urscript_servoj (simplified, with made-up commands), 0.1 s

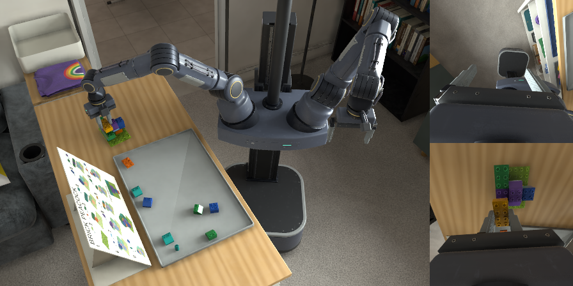R joints 38 32 -58 76 29 66 44, 180 -688 112, 0 0 -100, -66 75 0, 30. L joints -13 5 1 94 -19 87 17, 387 218 310, 0 0 -100, 0 -100 0, 110. Torso joints 543. Base. Camera 1352 -136 1348, -66 -6 -75, -7 100 -1
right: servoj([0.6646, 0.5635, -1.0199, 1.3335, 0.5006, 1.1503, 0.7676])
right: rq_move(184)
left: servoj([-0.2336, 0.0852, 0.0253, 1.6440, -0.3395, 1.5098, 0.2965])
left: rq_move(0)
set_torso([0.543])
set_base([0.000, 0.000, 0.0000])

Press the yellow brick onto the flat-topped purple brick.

right: servoj([0.7623, 0.6022, -0.9982, 1.2767, 0.5422, 1.1672, 0.7523])
right: rq_move(255)
left: servoj([-0.2335, 0.0864, 0.0251, 1.6434, -0.3402, 1.5097, 0.2965])
set_base([0.000, 0.000, -0.0003])
